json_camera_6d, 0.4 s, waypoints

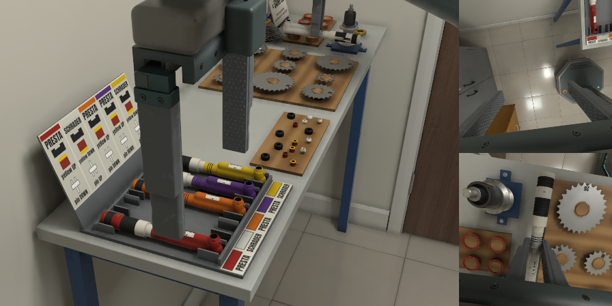R 256 -359 1751, -1 85 53, -37 49 -79, 22. L -21 20 516, -1 85 53, 38 -49 79, 128. Base. Camera 1542, 1 -85 -53
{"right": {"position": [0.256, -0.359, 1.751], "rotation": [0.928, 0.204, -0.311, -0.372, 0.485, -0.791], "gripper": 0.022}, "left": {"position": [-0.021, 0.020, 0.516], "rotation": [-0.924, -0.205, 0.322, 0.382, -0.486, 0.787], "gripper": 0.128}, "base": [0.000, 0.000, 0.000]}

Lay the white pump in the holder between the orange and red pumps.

{"right": {"position": [0.196, -0.295, 1.621], "rotation": [0.929, 0.200, -0.312, -0.371, 0.484, -0.793], "gripper": 0.000}, "left": {"position": [-0.021, 0.020, 0.516], "rotation": [-0.924, -0.206, 0.321, 0.382, -0.486, 0.786], "gripper": 0.128}, "base": [0.000, 0.000, 0.000]}
